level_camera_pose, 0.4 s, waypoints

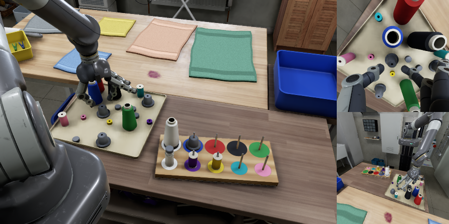R -248 719 845, 4 100 2, 89 -5 45, 44, tips 0 -35 176, 30 119 162, 0 33 178, -30 123 159. Base. Camera 1620, 0 68 73, 100 0 0
R438680461504600502589495545044t500500500i500500500m500500500r500500500 B500500500

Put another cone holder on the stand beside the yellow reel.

R438688461504600502589495545045i500506494m500499500r500502498
